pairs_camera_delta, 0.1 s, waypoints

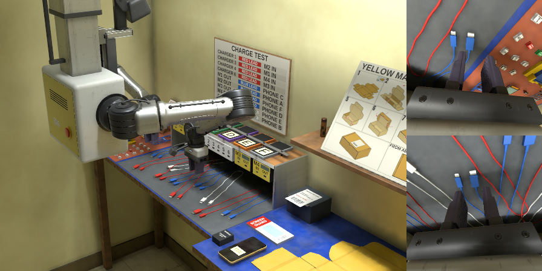R -27 133 2122, 0 92 39, -59 -31 75, 27. L -233 20 2389, 0 92 39, -84 -21 50, 27. Camera 1854, 0 -92 -39

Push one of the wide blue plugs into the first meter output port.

R: position x=+15 y=+19 z=+19 rotation rx=+0.3 ry=+0.3 rz=+0.2 | L: position x=+15 y=+19 z=+20 rotation rx=+0.0 ry=-0.7 rz=-0.8
